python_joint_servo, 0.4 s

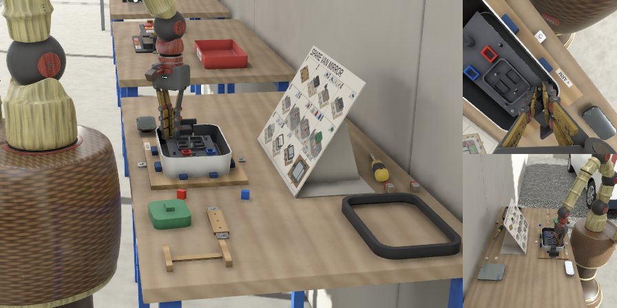R joints -9 -5 39 118 0 28 -19, 396 57 60, 0 0 -100, -48 88 0, 13. Torso joints 229. Base. Camera -467 -1617 658, 50 80 -33, 85 -53 1
arm.servo_j([-0.155, -0.089, 0.679, 2.067, -0.005, 0.485, -0.338])
arm.gripper.move(0.013)
torso.move(0.229)
base.move(0.000, 0.000, 0.000)

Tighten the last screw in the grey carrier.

arm.servo_j([-0.160, -0.098, 0.679, 2.080, 0.005, 0.481, -1.242])
